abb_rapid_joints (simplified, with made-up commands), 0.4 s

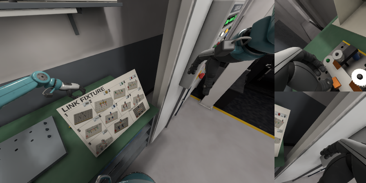R joints 89 48 -44 131 74 -115 68, 405 -210 357, 0 0 -100, 100 0 0, 96, tips 15 -12 123, 21 106 124, 4 106 125. L joints 71 60 -73 65 110 -55 -52, 551 414 91, -1 -1 -100, -71 70 0, 23, tips 26 -35 121, 24 -72 126, 7 -73 125. Torso joints 356. Base. Camera 133 0 557, 72 2 -69, 3 -100 0
T_ROB_R: MoveAbsJ [88.5,47.7,-44.4,130.8,74.2,-115.1,68.1], v10, fine, tool0;
T_ROB_R: g_MoveTo 96.0;
T_ROB_R: Set_thumb [15.0,-12.0,123.1];
T_ROB_R: Set_index [21.2,105.6,124.3];
T_ROB_R: Set_middle [4.1,106.3,125.3];
T_ROB_L: MoveAbsJ [70.9,60.5,-73.1,65.0,110.5,-55.3,-52.2], v10, fine, tool0;
T_ROB_L: g_MoveTo 22.8;
T_ROB_L: Set_thumb [26.3,-34.8,121.0];
T_ROB_L: Set_index [23.9,-72.3,125.7];
T_ROB_L: Set_middle [6.8,-72.8,125.4];
Set_torso [356.4];
Set_base [0.0,0.0,0.0];

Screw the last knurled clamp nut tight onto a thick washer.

T_ROB_R: MoveAbsJ [88.7,47.5,-44.5,130.8,74.2,-115.3,68.2], v10, fine, tool0;
T_ROB_L: MoveAbsJ [76.2,68.3,-85.5,85.1,76.9,-40.2,11.7], v300, fine, tool0;
T_ROB_L: g_MoveTo 43.3;
T_ROB_L: Set_thumb [12.9,-17.3,124.5];
T_ROB_L: Set_index [24.0,-72.0,125.7];
T_ROB_L: Set_middle [6.9,-73.0,125.3];
Set_base [0.0,0.4,0.1];
